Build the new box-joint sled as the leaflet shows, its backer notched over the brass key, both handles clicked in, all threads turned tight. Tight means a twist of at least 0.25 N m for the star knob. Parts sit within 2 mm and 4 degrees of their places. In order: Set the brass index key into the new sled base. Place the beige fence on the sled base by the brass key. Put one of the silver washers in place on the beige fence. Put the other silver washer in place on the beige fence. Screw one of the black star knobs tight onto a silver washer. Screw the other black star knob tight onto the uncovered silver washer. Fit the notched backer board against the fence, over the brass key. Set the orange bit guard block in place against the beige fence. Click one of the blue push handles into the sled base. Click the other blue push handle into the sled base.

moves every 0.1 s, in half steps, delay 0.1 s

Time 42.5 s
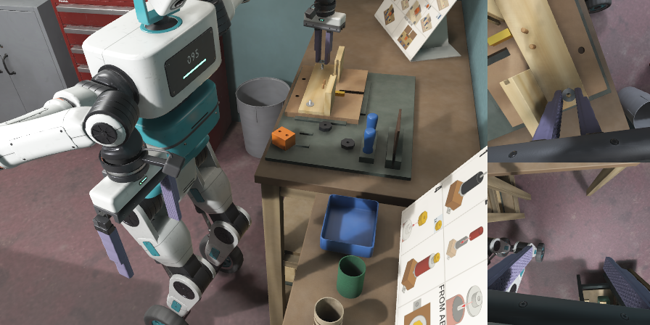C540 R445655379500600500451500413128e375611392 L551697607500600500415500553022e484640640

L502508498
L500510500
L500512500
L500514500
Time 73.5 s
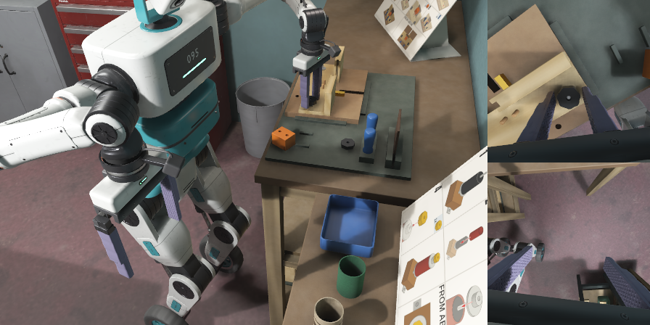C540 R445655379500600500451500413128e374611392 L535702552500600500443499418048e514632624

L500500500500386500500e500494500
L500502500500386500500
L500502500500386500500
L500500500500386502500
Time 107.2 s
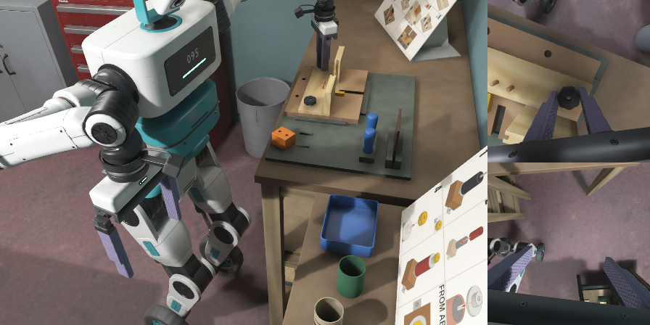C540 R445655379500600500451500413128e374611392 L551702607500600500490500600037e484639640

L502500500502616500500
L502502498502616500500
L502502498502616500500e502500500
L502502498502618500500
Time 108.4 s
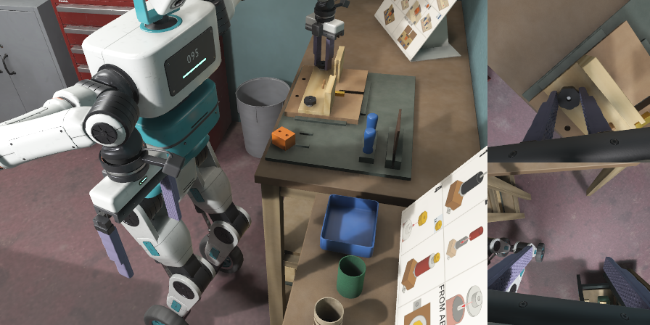C540 R445655379500600500451500413128e374611392 L552702607500600500557500418037e484638640

L500502498500618500500
L500502498502608500500
L500502498502568500500
hold
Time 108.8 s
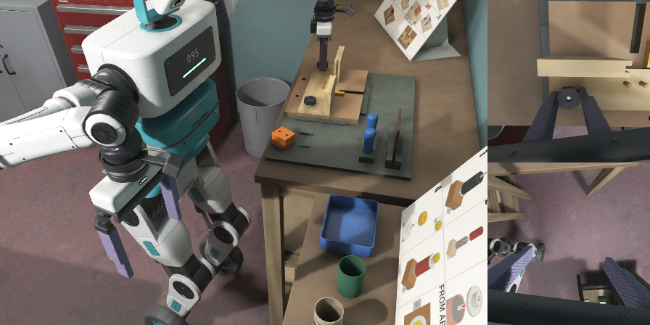C540 R445655379500600500451500413128e374610392 L552702607501600500480500402037e484637640

L500500498500504500500
hold
hold
L500500498500498500510
L500500498500488500500e500506500
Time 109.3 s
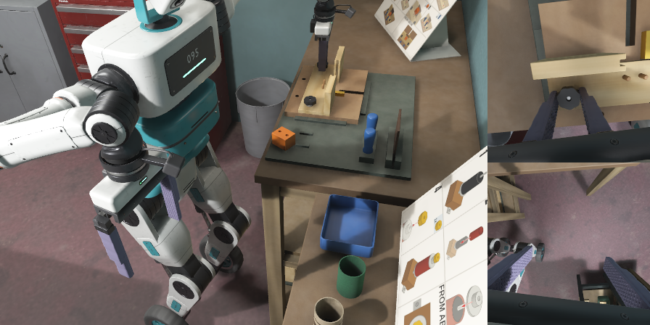C540 R445655379500600500451500413128e374611392 L552702607501600500475500403037e484637640

L500500498500446500500
L500500498500404500500
L500500500500386500500e504504497
L500500502500384500500
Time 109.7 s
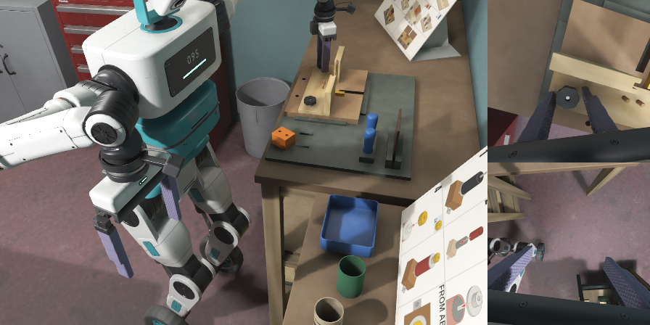C540 R445655378500600500451500413128e375611392 L551702607500600500524500403047e484637640

L500502502498382500500
L498502500500382500500e500502500
L500498500500384500500
L500498500500384500500
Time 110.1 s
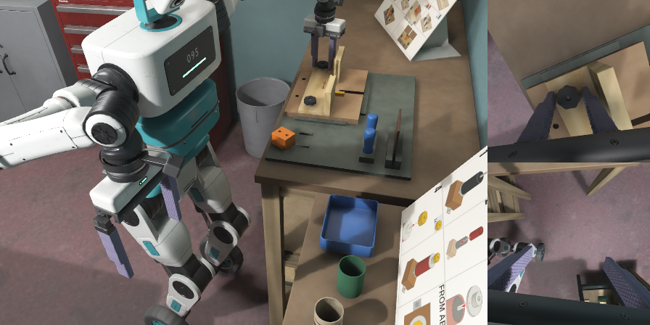C540 R445655379500600500451500413128e374610392 L551702607500600500590500457047e484638640

L500500500500382500500e500502500
L500502500500382500500
L500500500500384500500e498506500
L500500500500384500500
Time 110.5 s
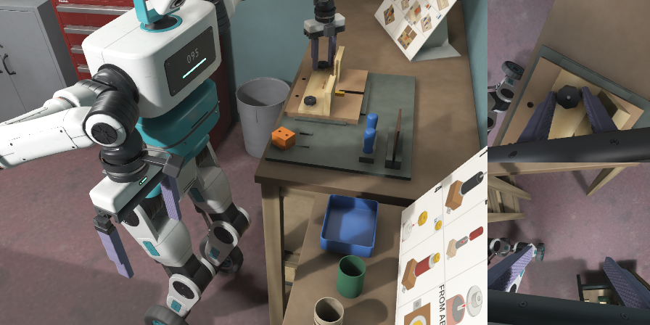C540 R445655379500600500451500413128e374611392 L551702607500600500590500543047e484638640

L500500500500382498500
L500500500500382500500e500502500
L500500500498384500500
L502500500498384500500
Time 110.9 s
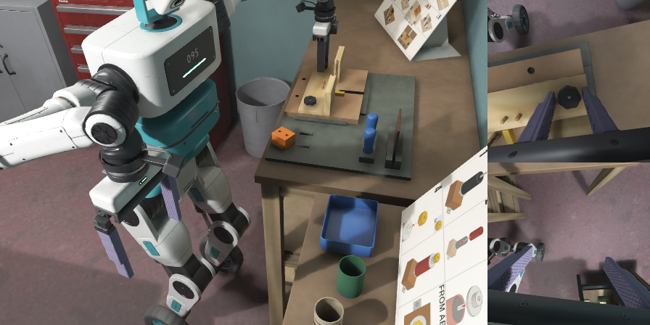C540 R445655379500600500451500413128e374610392 L551702607500600500524500597047e484638640

L500500500500382500500e498506500
L500500500500382500500
L500500500500384500500
L500500500500384500500e500502500
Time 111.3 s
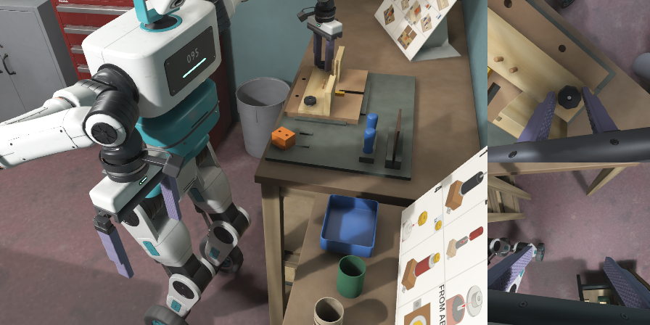C540 R445655379500600500451500413128e374610392 L551702607500600500440500580047e484639640

L500500500500384498500
L500500500500390498482
L500500500498432500500
L500500500498476500500
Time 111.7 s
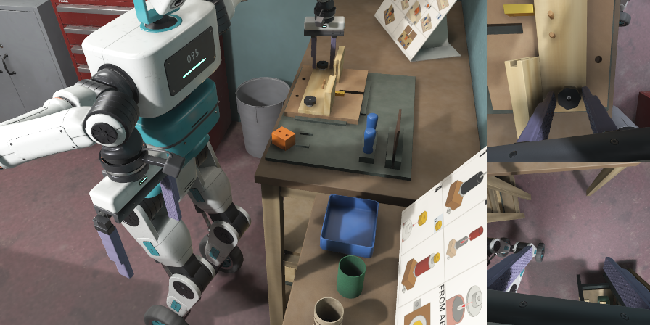C540 R445655379500600500451500413128e374611392 L551702607501600500401501512047e484639640

hold
hold
hold
L500500500500508500500
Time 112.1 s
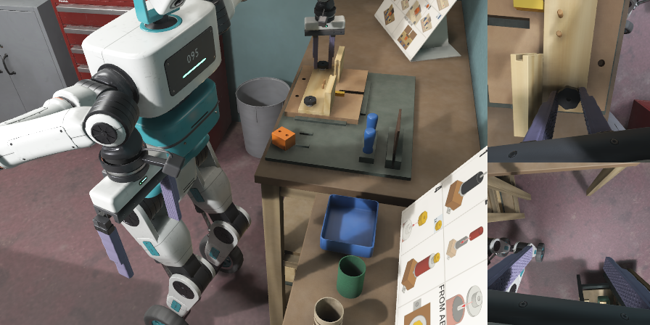C540 R445655379500600500451500413128e374611392 L551702607500600500400500507037e484639640

L500500500500548500500e498504500
L500500500502590500490
L500500500502608500500e500502500
L500500500500612500500
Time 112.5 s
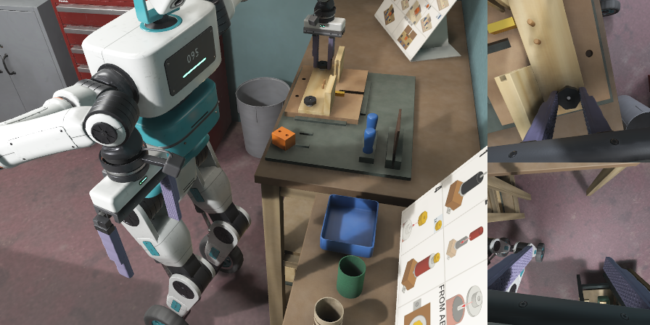C540 R445655379500600500451500413128e374610392 L551702607500600500414500550037e484639640

L500500500500614500500
L502500500502614500500e500500500
L502500500502612500500
L502500500502612500500
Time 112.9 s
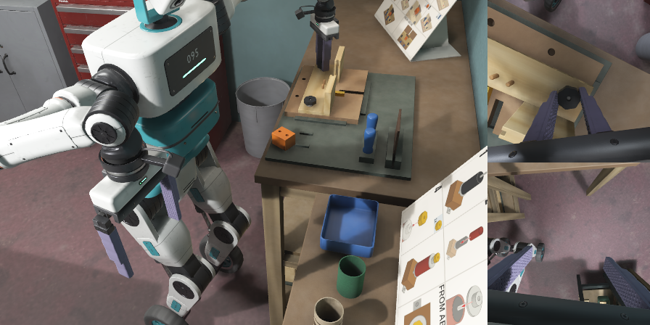C540 R445655379500600500451500413128e374610392 L551702607500600500481500598037e484639640

L502500498502612500500e502498500
L502500498502612500500
L502500498502614500500e500504500
L502500498502614500500
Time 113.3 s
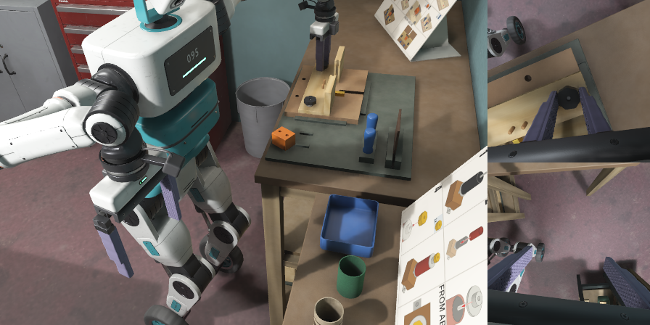C540 R445655379500600500451500413128e374610392 L551702607500600500561500579037e484638640

L502500498502614500500
L502500498502614498500
L502500498500612498500e498502500
L502500498500612498500
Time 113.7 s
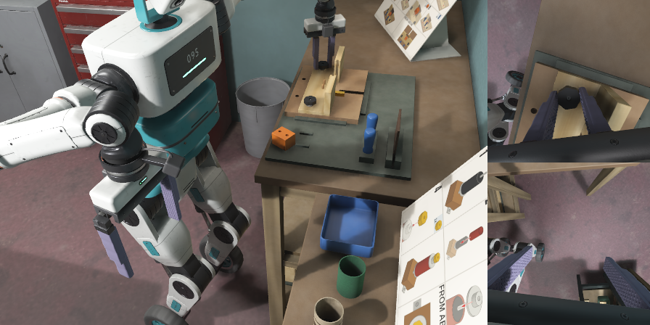C540 R445655379500600500451500413128e374610392 L551702607500600500600500506037e484637640

L500500498500614498500
L500500498500614498500e496500501
L500500498500614500500
L500500498500616500500e498502500
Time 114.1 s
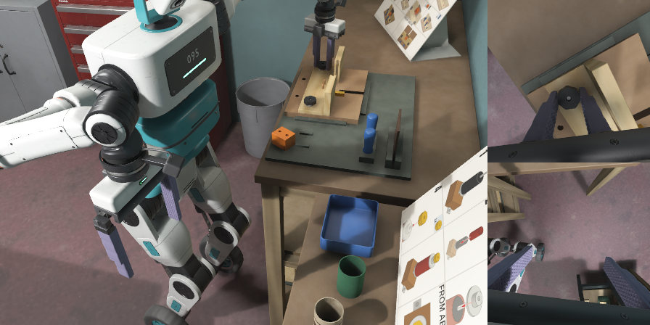C540 R445655379500600500451500413128e374611392 L551702607500600500572500430037e484638640

L500502498500618500500
L502502500500608500500
L502500500500568500500
L502500498500528500500
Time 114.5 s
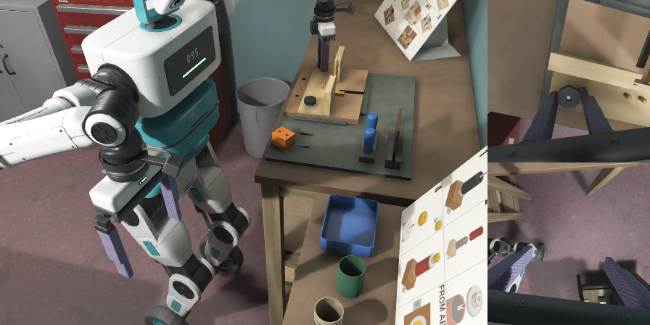C540 R445655379500600500451500413128e374610392 L551703607500600500502500400039e484637640

L500500498
hold
L500500498500500500510
L500500498500498500500
L500500498500488500500e498506500
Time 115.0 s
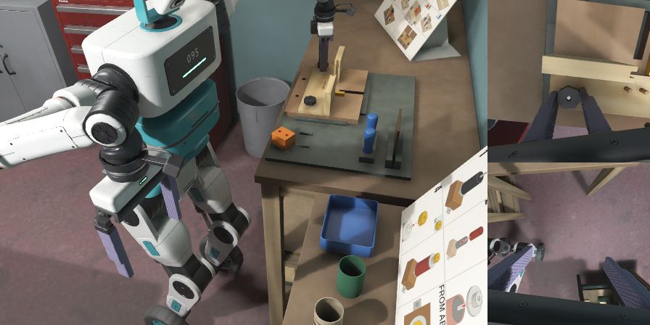C540 R445655379500600500451500413128e374610392 L551703607501600500496500400037e484637640

L500500498500448500500
L500500500500406500500
L500500500500390500500e500504500
L500500500500394500482
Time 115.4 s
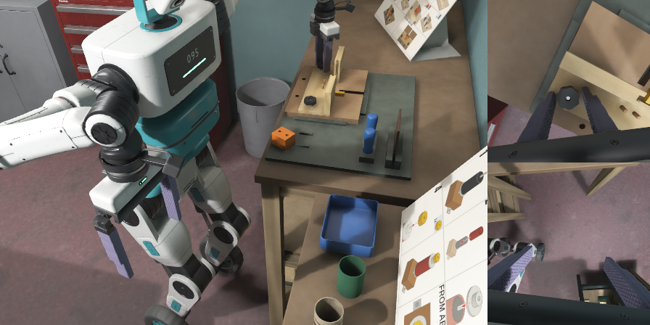C540 R445655378500600500451500413128e374610392 L551703607500600500541500409047e484637640

L500500502500434500500
L500500502500476500500
L500500500
hold
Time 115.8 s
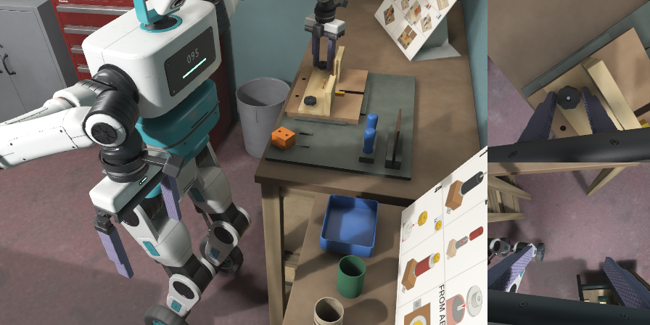C540 R445655378500600500451500413128e374611392 L551703607500600501574500432038e484637640

hold
L500500498500510500500
L500500498500550500500
L500500500500594500500e496504501
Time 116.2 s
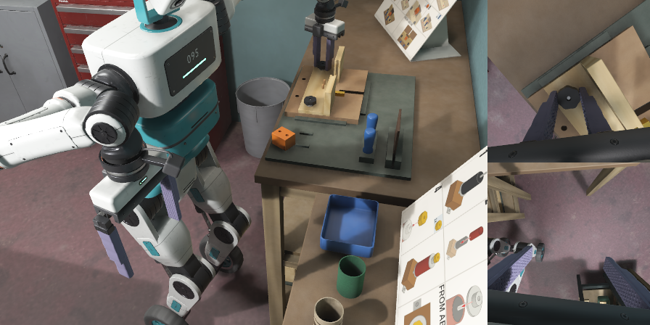C540 R445655379500600500451500413128e374611392 L551703607500600501569500428038e484637640

L502500500500614500500
L502500500500610500500
L500500498500570500500
L500500498500528500500
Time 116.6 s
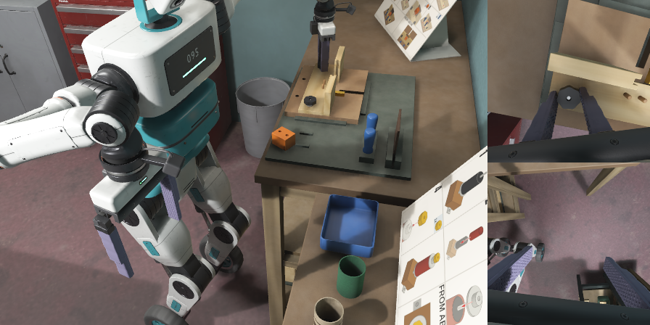C540 R445655379500600500451500413128e374610392 L552703607501600500501500400039e484637640

hold
hold
L500500498500498500510
L500500498500488500500
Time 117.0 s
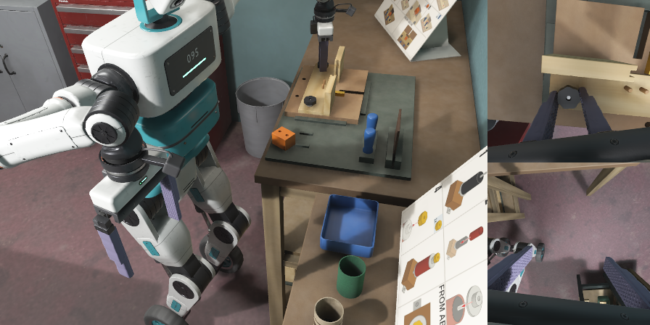C540 R445655379500600500451500413128e374610392 L551703607501600500495500400037e484637640

L500500498500448500500e500504500
L500500498500406500500
L500500500500388500500e498508500
L500500502498394500482
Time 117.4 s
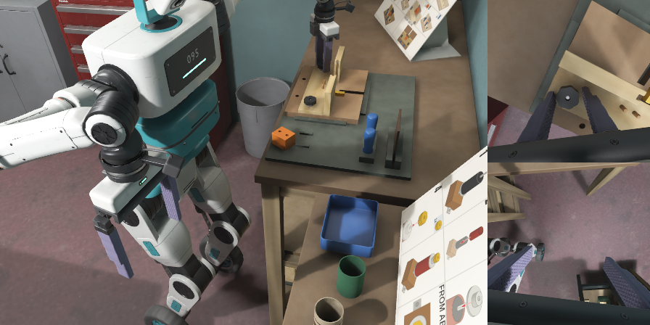C540 R445655378500600500451500413128e374611392 L551703607501600501540500409047e484637640

L500500502498432500500
hold
hold
hold
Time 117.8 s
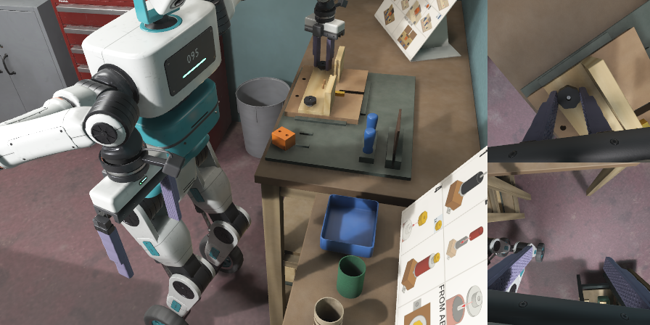C540 R445655378500600500451500413128e374611392 L551703607500600500573500432037e484638640

hold
L500500500500508500500
L500500500502548500490
L500500500502594500500
L498500498500618500500e496504501
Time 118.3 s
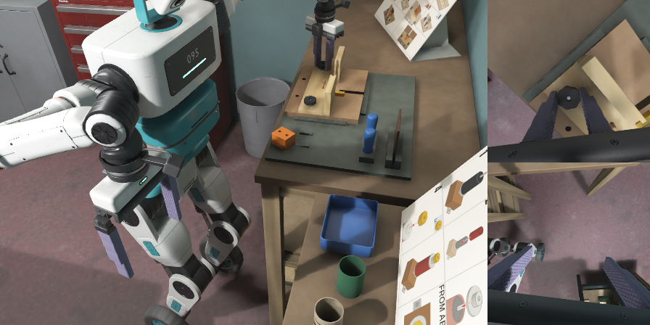C540 R445655379500600500451500413128e374611392 L552703607500600501556500417039e484638640

L500500500500612500500
L500500500500570502500
hold
L500500500500506500500
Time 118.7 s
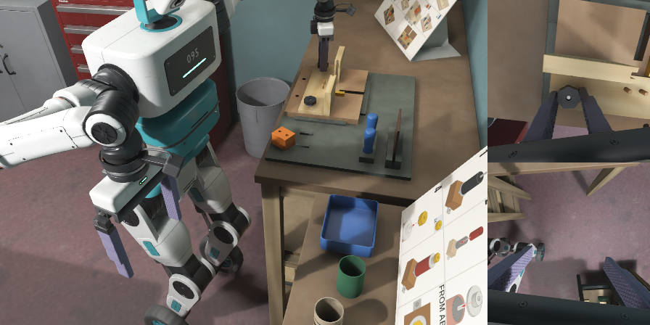C540 R445655379500600500451500413128e374610392 L551703607500600500496500400038e484638640

hold
hold
L500500500500498500510
L500500500500488500500
L500500500500450500500
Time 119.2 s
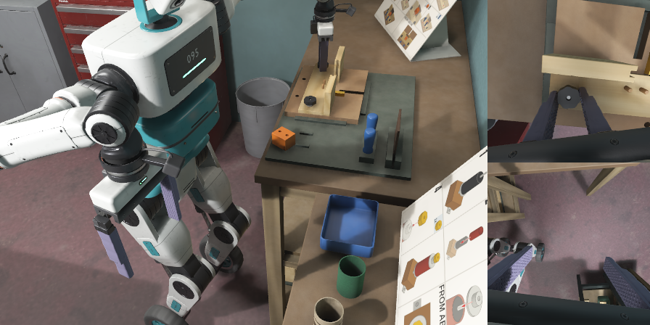C540 R445655379500600500451500413128e374611392 L551703607500600500496500400037e484637640

L500500498500408500500e500502500
L500500500500388500500
L500500500500394500482
L500500500500432500500e498504500
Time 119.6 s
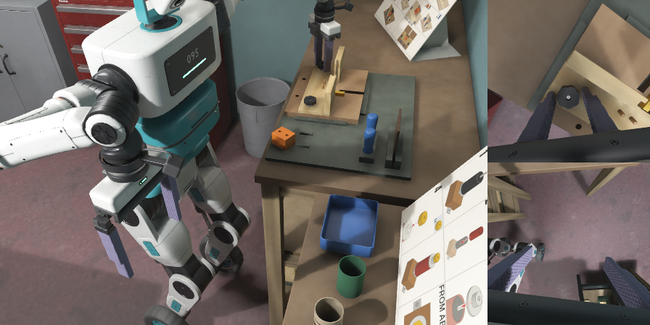C540 R445655379500600500451500413128e374611392 L551703607500600500550500413047e484637640

hold
hold
L500502500500500500500
hold
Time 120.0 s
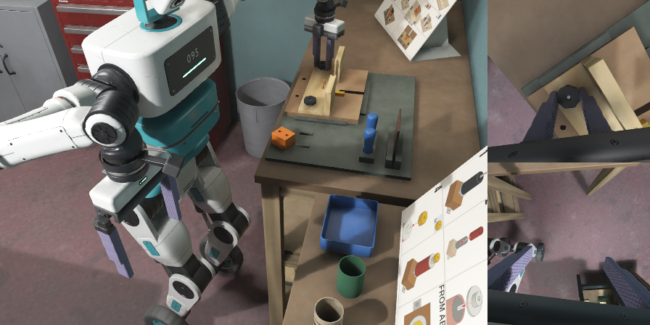C540 R445655378500600500451500413128e374610392 L551702607500600500573500432037e484638640

L500502500500508500500
L500502500500548500490
L500502500500594500500
L500500500500618500490e498504500
L500500500500612500500
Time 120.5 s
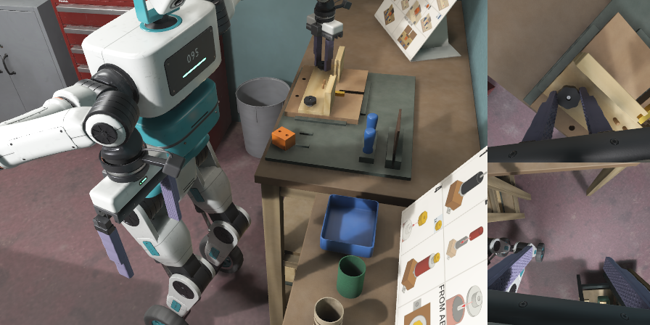C540 R445655378500600500451500413128e374610392 L551703607500600500547500412039e484637640

L500500500500570500500
L500500500500528500500
hold
hold
